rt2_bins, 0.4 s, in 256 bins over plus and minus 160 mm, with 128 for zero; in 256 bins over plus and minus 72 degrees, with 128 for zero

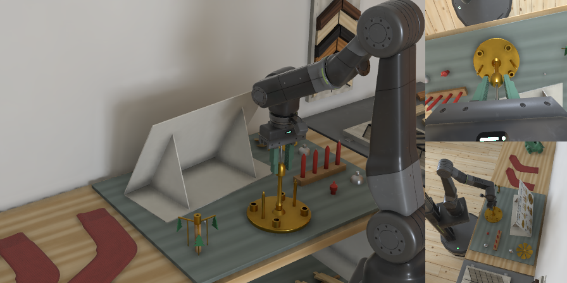R 402 -169 980, 0 0 -100, 57 82 0, 31. Camera -128 1289 1806, 40 -80 -44, -90 -44 -1

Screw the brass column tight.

0 129 129 128 128 128 113 254
